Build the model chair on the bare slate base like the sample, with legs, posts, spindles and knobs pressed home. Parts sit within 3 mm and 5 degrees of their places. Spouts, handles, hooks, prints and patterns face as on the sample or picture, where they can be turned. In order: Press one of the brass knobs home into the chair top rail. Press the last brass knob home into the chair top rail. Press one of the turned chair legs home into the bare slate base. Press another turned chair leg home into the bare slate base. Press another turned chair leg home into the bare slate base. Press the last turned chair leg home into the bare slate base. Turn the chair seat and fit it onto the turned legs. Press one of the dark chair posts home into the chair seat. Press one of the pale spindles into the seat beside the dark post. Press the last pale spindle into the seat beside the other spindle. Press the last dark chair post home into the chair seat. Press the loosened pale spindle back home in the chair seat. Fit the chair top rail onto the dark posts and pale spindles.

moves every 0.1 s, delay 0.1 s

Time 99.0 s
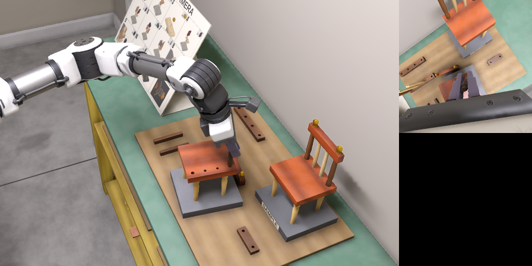C545 R526712447537593503507500400010e436684497

R501515500500500502500e500503500
R501517500
R501517501
hold
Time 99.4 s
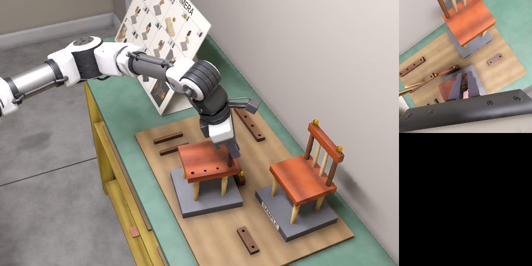C545 R526713447537593503507500400010e436684497

R501516501
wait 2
R501519501
R501521501500500503500
hold
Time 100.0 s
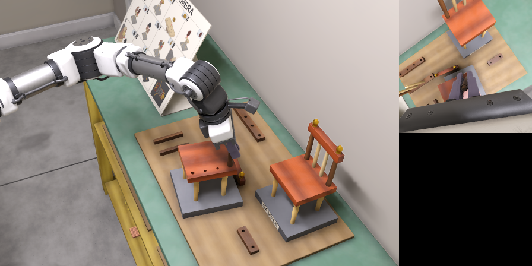C545 R526713447538593503507500400010e435684497

hold
hold
hold
R501512500500500501500
R500507500500500500500
